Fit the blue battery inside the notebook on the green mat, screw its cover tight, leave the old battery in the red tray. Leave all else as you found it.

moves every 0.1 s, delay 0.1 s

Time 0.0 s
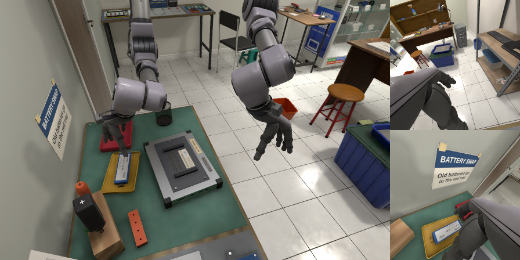C541 R432622373499597477431516571096t515488623i526605624m505606625r484606622l460602603e448575447 L549609354497593464413480455096t515512623i526395624m505394625r484394622l460398603e545537437

hold
B502502499
B507509497
B515518493
B523526490
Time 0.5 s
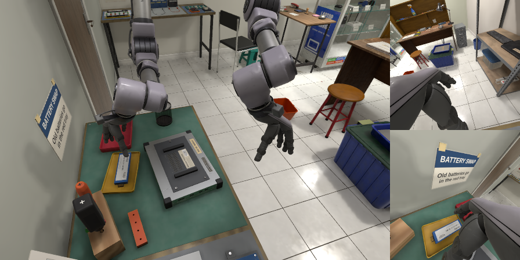C541 R434622372499597477432516571096t515488623i526605624m505606625r484606622l460602603e452575445 L552610352497593464413480456096t515512623i526395624m505394625r484394622l460398603e548537435

B530534486
B535540484
B539544482
B542548481
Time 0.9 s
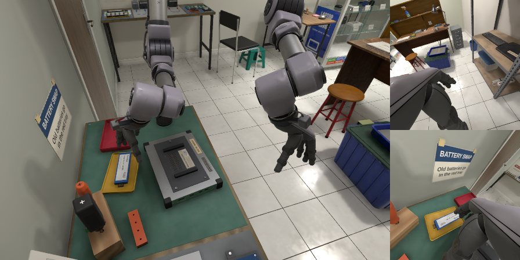C541 R448623366498597477435516574096t515488623i526605624m505606625r484606622l460602603e469575438 L564610340495593464411480460096t515512623i526395624m505394625r484394622l460398603e565537423

B543550480
B543549480
B543548480
B540546482
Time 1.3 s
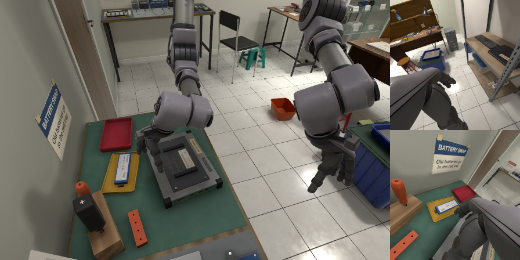C541 R466622356497597477440516578096t515488623i526605624m505606625r484606622l460602603e490575428 L580609324493593464409480465096t515512623i526395624m505394625r484394622l460398603e585537407

B536542484
B531536486
B524527489
B518520491
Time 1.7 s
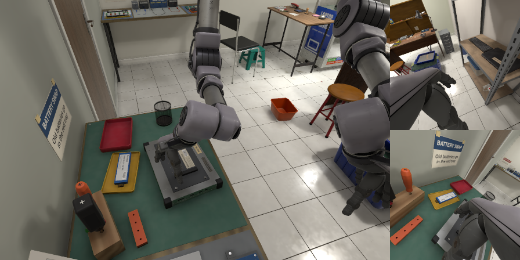C541 R478622349496597478443516581096t515488623i526605624m505606625r484606622l460602603e506575419 L591609311491593465407480469096t515512623i526395624m505394625r484394622l460398603e600537394

B510512495
hold
hold
hold
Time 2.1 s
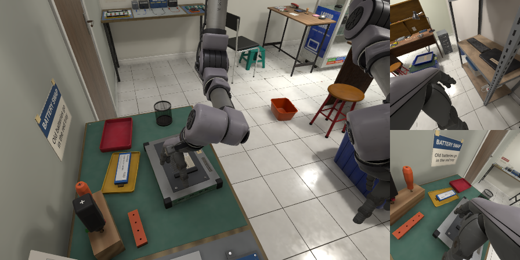C541 R480623348495597478444516581096t515488623i526605624m505606625r484606622l460602603e509575418 L593609309491593465407480470096t515512623i526395624m505394625r484394622l460398603e602537392

hold
hold
hold
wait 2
Rr501484501l501495502
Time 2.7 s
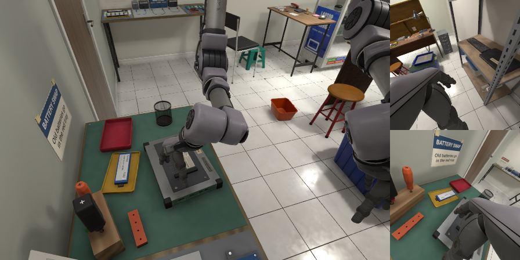C541 R480622348495597478444516581096t515488623i526605624m505606625r484606622l460602603e509575418 L593609309491593465407480470096t515512623i526395624m505394625r484394622l460398603e602537392

Rr504456492l506472506
Rr505439464l512444490
Rr503454448l511443461
Rr501480459l506469454
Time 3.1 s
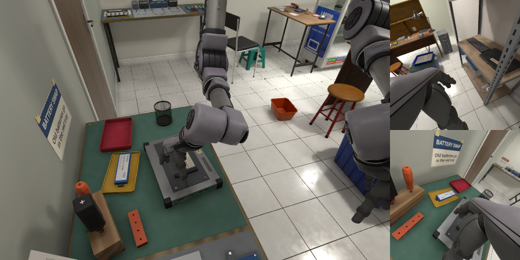C541 R480622348495597478444516581096t515488623i526605624m505606625r489542588l472544592e509575418 L593609309491593465407480470096t515512623i526395624m505394625r484394622l460398603e602537392

Rl501494471
Rr500499494l500500491
Rr500501496l500500495
hold
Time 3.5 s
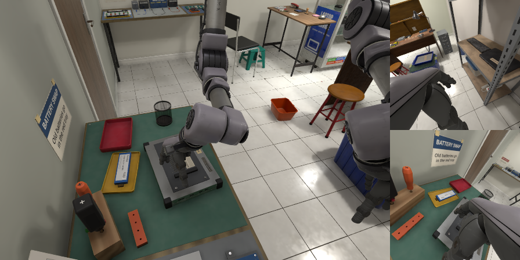C541 R480622348495597478444516581096t515488623i526605624m505606625r489539568l473537562e509575418 L593609309491593465407480470096t515512623i526395624m505394625r484394622l460398603e602537392

Rr500501498 L501503498499501501500
L502506495497502501500
L504509493494503502500
L505511490492504502500
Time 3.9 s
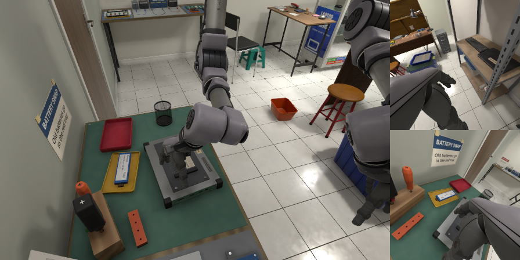C541 R480622347495597478444516581096t515488623i526605624m505606625r489540566l473537559e509575418 L593611307488591461406477473096t515512623i526395624m505394625r484394622l460398603e603540393

L507515489490506502500
L509514487488507502500
L511515488487508502500
L513514488484509501500
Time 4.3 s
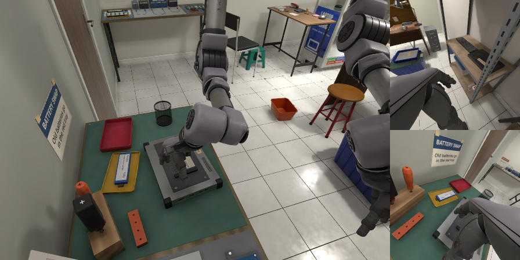C541 R480622348495597478444516581096t515488623i526605624m505606625r489540566l473537559e509575418 L597617301481583448405471487096t515512623i526395624m505394625r484394622l460398603e606549399

L516511489482509500500
L518509493480511499500
L519504498479512497500
L519499504477513494500
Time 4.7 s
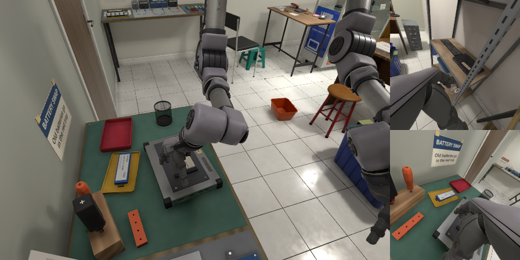C541 R480622348495597478444516581096t515488623i526605624m505606625r489540566l473537559e509575418 L604620297473567431405472511096t515512623i526395624m505394625r484394622l460398603e610562412

L519493509475513492500
L517488510475514490500
L514485504476516488500
L508486497477518488500
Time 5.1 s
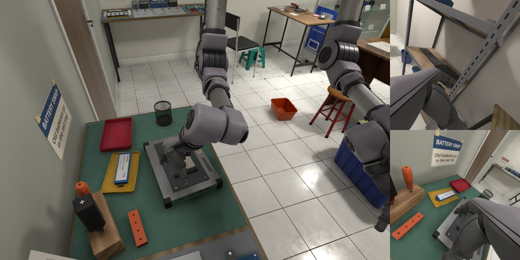C541 R480623348495597478444516581096t515488623i526605624m505606625r489540566l473537559e509575418 L610615300464545418407494537096t515512623i526395624m505394625r484394622l460398603e615573427

L502489496479520488500
L496492499482522487500
L491492501483526482500
L486491503483529475500
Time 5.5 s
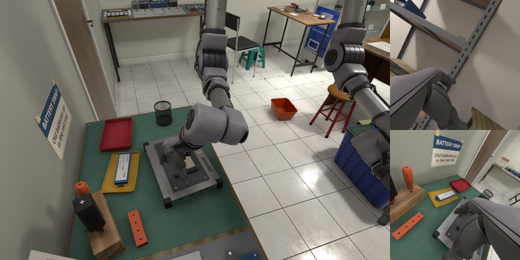C541 R480623348495597478444516581096t515488623i526605624m505606625r489540566l473537559e509575418 L608610299445532423427526563096t515512623i526395624m505394625r484394622l460398603e623574427

L483492507483530470500
L482496512483529469500
L484501517484530470500
L488506523485530473500
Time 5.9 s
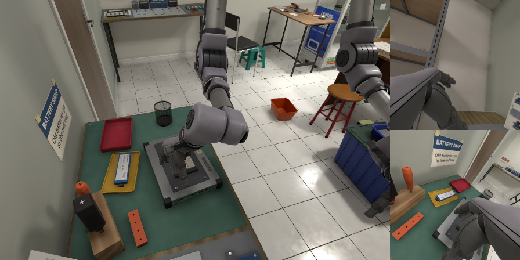C541 R480623348495597478444516581096t515488623i526605624m505606625r489540566l473537559e509575418 L600609305432543441479565573096t515512623i526395624m505394625r484394622l460398603e629571422

L492510527486530475500
L496512530487528478500
L501512532488528480500
L505513534489527482500
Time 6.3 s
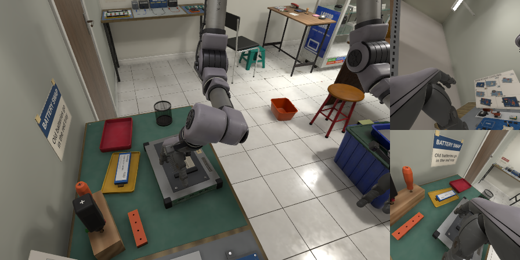C541 R480623348495597478444516581096t515488623i526605624m505606625r489540566l473537559e509575418 L598615318428558461531577556096t515512623i526395624m505394625r484394622l460398603e635568418

L508512533491525485500
L510511532492524488500
L512509530493522490500
L513507527495519492500
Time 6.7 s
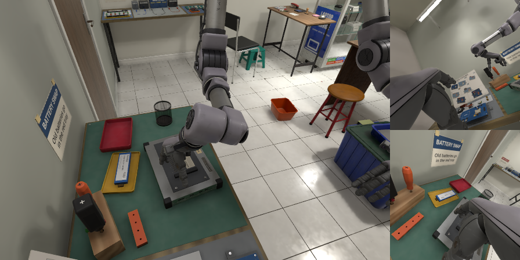C541 R480622348495597478444516581096t515488623i526605624m505606625r489540566l473537559e509575418 L603620333430568478561573530096t515512623i526395624m505394625r484394622l460398603e640565415

L512505524496516493500
L512504520497514495500
L511503517498511497500
L508501512499508498500
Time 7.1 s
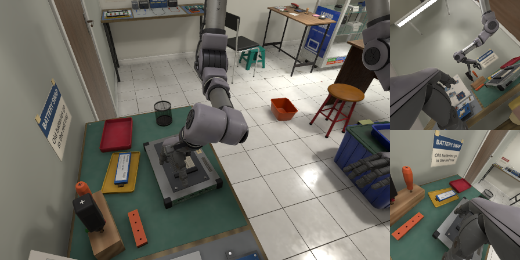C541 R480622348495597478444516581096t515488623i526605624m505606625r489540566l473537559e509575418 L608622342432572489571569512096t515512623i526395624m505394625r484394622l460398603e643564414

L504501507499505498500
L502500503500503499500
hold
L500500500
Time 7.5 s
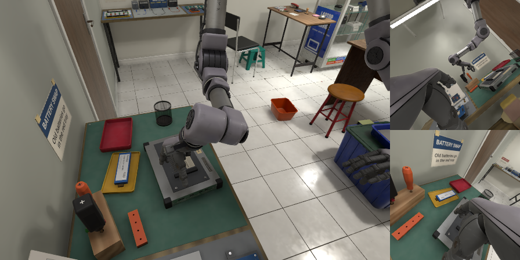C541 R480622348495597478444516581096t515488623i526605624m505606625r489540566l473537559e509575418 L610623345432573492573568508096t515512623i526395624m505394625r484394622l460398603e643563413

hold
hold
hold
R497497498501497500500t500502501i500499501m500498500
R494494496502494500500t500505501i500495501m500495500
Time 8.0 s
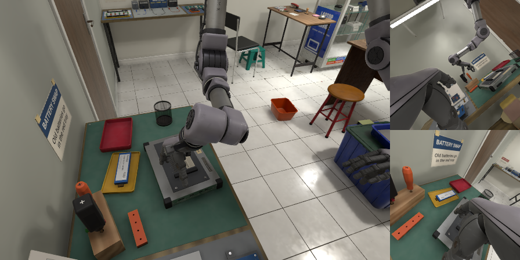C541 R480622347496597478443516580096t515488623i526605625m505606625r489540566l473537559e509575417 L610623345432573492573568509096t515512623i526395624m505394625r484394622l460398603e643563413

R489490494502490501500t500508501i499492501m500492500
R486487492503486501500t500509501i499491500m500490500
R483485491504484502500t500510500i500495498m500489500
R481483489504483502500t500510500i500497498m500489500
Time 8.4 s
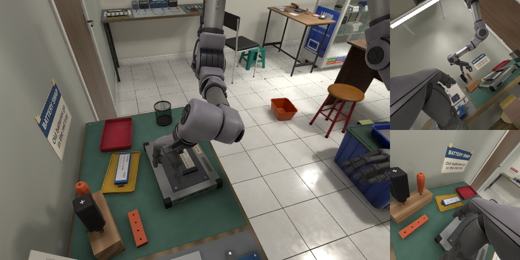C541 R474617344498598482428511569079t515499625i525592626m505594625r489540566l473537559e505574416 L610623345432573492573568509096t515512623i526395624m505394625r484394622l460398603e643563413

R481483489504482502500t500504500i500496499m500495500
R482484489504482503500t500504500i500496500m500495500
R483484489504482503500t500504500i500495500
R483485490504482503500t500505500i500499500
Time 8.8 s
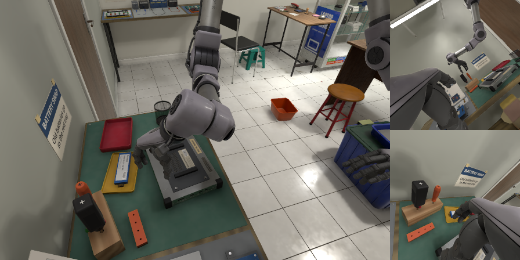C541 R466610340499599488412505547066t515506624i524588625m505587625r489540566l473537559e501572414 L610623345432573492573568509096t515512623i526395624m505394625r484394622l460398603e643563413

R482486490503482503500t500516499i499493500m500493499r500500498l500500498
R482487490503482504500t500501500i500499500m500499500r500499500l500500501
R482489490503483504500i500499500m500501500r500500501l500500501
R483491489503483504500t500493500r500500501
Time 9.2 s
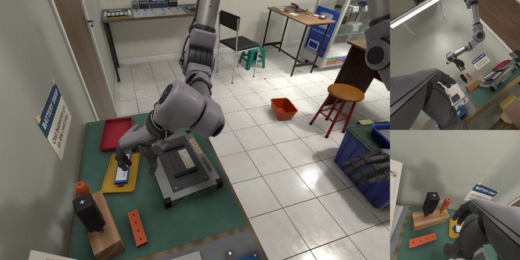C541 R459604336496600493403498523058t515511624i524585625m505584625r489540566l473537559e496571414 L610623345432573492573568509096t515512623i526395624m505394625r484394622l460398603e643563413

R482494490502482504500
R483496490502482504500
R483497491501483504500
R483498489501483504500
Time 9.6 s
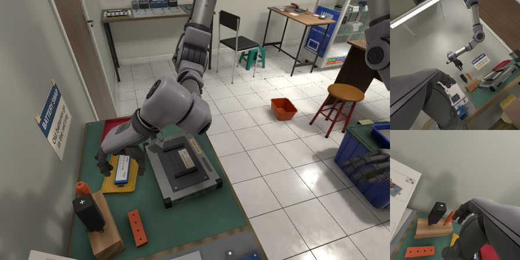C541 R451602331492600494400492496062t515509624i524585625m505585625r489540566l473537560e491570415 L610623345432573492573568509096t515512623i526395624m505394625r484394622l460398603e643563413

R482500490501482505500
R482500490501482505500
R483500491500482505500
R483500491499482505500
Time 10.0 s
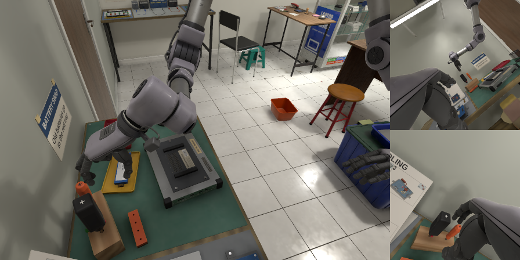C541 R443602327487599493406485469062t515508624i524585625m505585625r489540566l473537560e484569418 L610623344432573492573568509096t515512623i526395624m505394625r484394622l460398603e643563413

R484500492499483504500
R484500492499485504500
R488500493500488503500
R493500496500493502500
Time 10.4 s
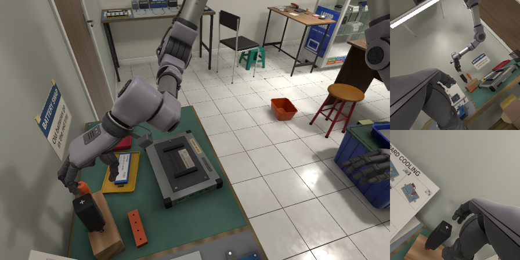C541 R436602323483598490416480450062t515508624i524585625m505585625r489540566l473537560e478568422 L609623345432573492573568509096t515512623i526395624m505394625r484394622l460398603e643563413

R496500498499496501500
hold
hold
hold
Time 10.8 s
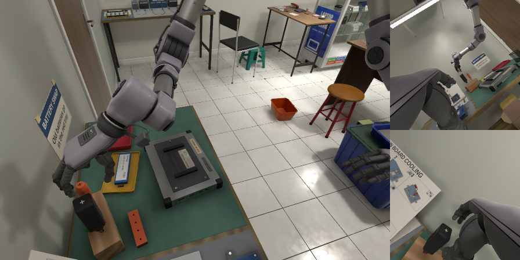C541 R435602323483598488418479447062t515508624i524585625m505585625r489540566l473537560e477568423 L609623345432573492573568509096t515512623i526395624m505394625r484394622l460398603e643563413

R498502498502500498500
R494505495503500496500
R488508491505500493500
R484512489507500490500
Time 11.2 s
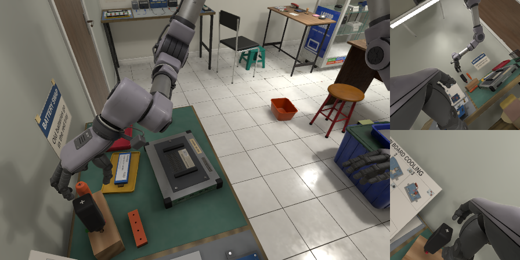C541 R433604321488599493417486446062t515508624i524585625m505585625r489540566l473537560e476565418 L610623345432573492573568509096t515512623i526395624m505394625r484394622l460398603e643563413

R485515490506500490500
R488520493505500492500
R494524497
R499524499t500503500i500498500m500498500
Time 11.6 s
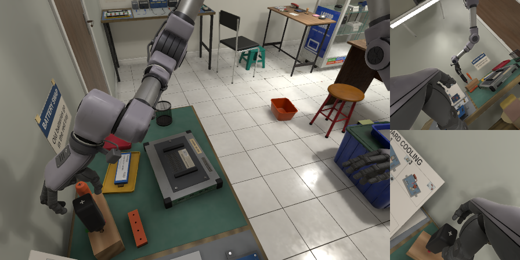C541 R428612318500600500416500445062t515508624i524585625m505585625r489540566l473537560e476560409 L609623344432573492573568509096t515512623i526395624m505394625r484394622l460398603e643563413

R501521500t500505500i500495500m500495500
R500516500t500511500r500500499l500500499
R500509500t500501500i500499500m500499500r500501500l500500499
Rt500503500i500498500m500498500r500501500l500501500
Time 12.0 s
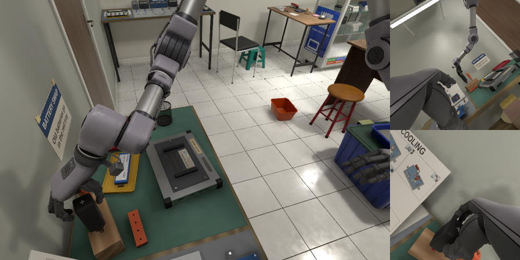C541 R429619318500600500416500445050t515516624i524581625m505581625r489540566l473538559e479561408 L610623344432573492573568509096t515512623i526395624m505394625r484394622l460398603e643563413

Rt500497500i500499500m500499500r500500501l500500501
Rt500501500
Rt500504500i500496500m500496500
Ri500495500m500495500
Rt500504500i500495500m500495500
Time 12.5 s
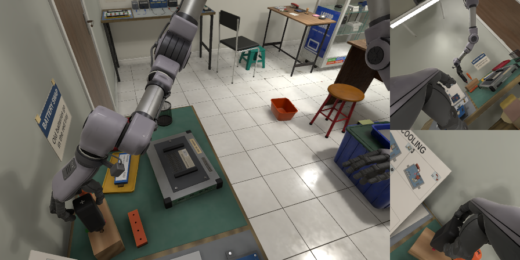C541 R429619318500600500416500445044t515518624i523577625m505577625r489540566l473538560e479561408 L610623345432573492573568509096t515512623i526395624m505394625r484394622l460398603e643563413

Rt500504500i500495500m500495500
Rt500499500i500495500m500495500
Ri499495500m500498500
Rt501516497i499493498m500494498r500500498l500500499
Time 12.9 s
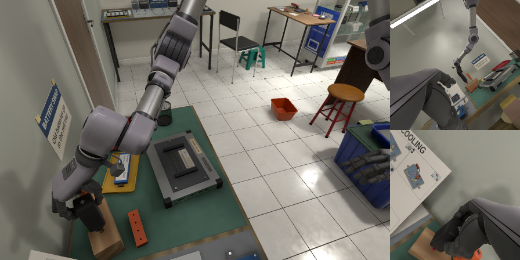C541 R429619318500600500416500445041t515517624i523572626m505572625r489540566l473538560e479561408 L609623345432573492573568509096t515512623i526395624m505394625r484394622l460398603e643563413

Rt503534490i499488496m500487495r500500497l500500497
Rt504545482i499481494m500481492r500500497
Rt504542483r500500497l500500497
Ri498478494m500479492r500500497l500500498
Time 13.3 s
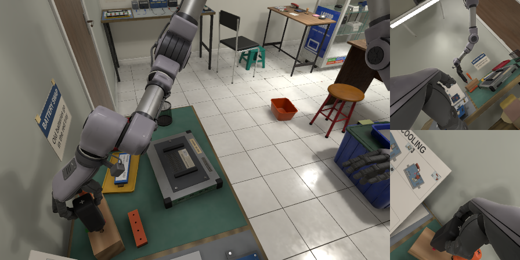C541 R429620318500600500416500445036t514522624i523572625m505572625r489540563l473538557e479561408 L610623345432573492573568509096t515512623i526395624m505394625r484394622l460398603e643563413

Rt506541484r500500497l500500498
Rr500500497l500500498
hold
R499499500t506542483r500501497l500501498
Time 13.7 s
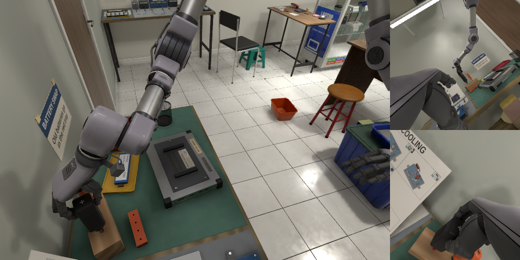C541 R429620318500600500416500445036t514521624i523572625m505572625r489540559l473538554e479561408 L610623345432573492573568509096t515512623i526395624m505394625r484394622l460398603e643563413

R499493500
R500485499
R500477499r500501499l500501498
R499470499
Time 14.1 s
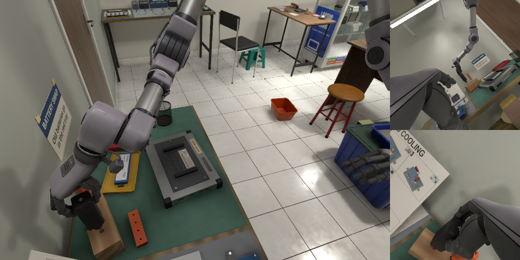C541 R429615318500600500416500445036t515521624i523572625m505572625r488541557l473539552e477561409 L610623345432573492573568509096t515512623i526395624m505394625r484394622l460398603e643563413

R499464499
R501461501
R512468508
R524479516
